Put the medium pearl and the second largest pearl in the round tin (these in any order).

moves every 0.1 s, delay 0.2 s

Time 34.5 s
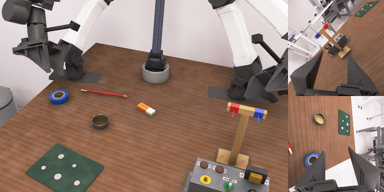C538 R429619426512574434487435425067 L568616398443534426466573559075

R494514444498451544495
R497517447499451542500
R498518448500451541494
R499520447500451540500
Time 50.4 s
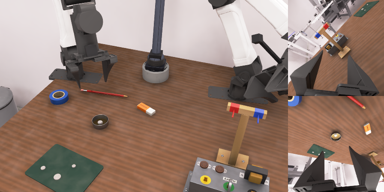C538 R458623421514593465592501540075 L568616398443534426466573559075

hold
hold
hold
hold
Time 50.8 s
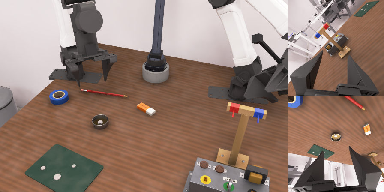C538 R458623422514593466592501540075 L568616398443534426466573559075

hold
hold
hold
hold
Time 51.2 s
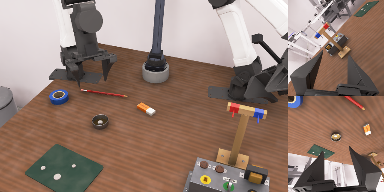C538 R458623422514593466592501540075 L568616398443534426466573559075

done
